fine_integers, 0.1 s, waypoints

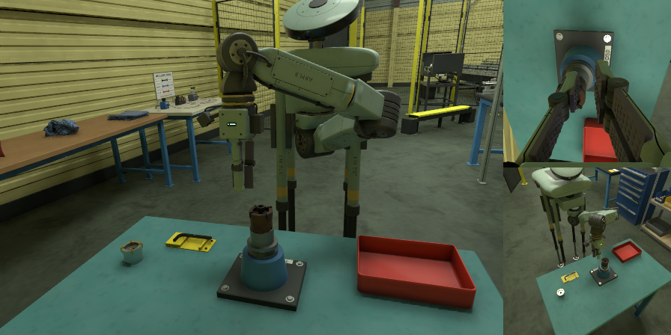R 727 -119 215, 10 0 -100, -99 3 -10, 17. Base. Camera 1308 62 451, -91 -25 -32, -24 97 -5
72718,-11904,21492,-21369,22086,-1078,1717,0,0,0

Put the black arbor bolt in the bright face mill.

75318,-8655,21562,-21791,22318,-238,1717,-47,27,2
